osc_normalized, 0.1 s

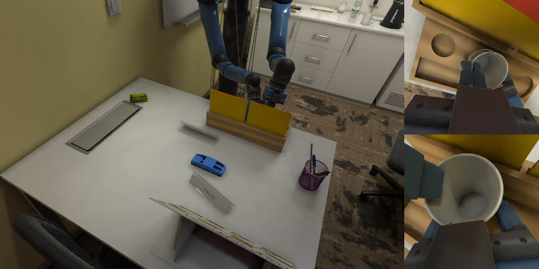R 708 23 363, 72 7 -70, 11 -99 1, 72. L 720 57 441, 22 -19 -96, -28 -95 12, 3. Base. Camera 1606 -295 1144, -73 4 -68, 3 100 3

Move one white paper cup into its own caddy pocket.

[-0.016, -0.001, 0.008, 0.000, 0.000, 0.000, -0.54, 0.001, 0.000, 0.014, 0.000, 0.000, 0.000, 1.00, 0.000, 0.000, 0.000]
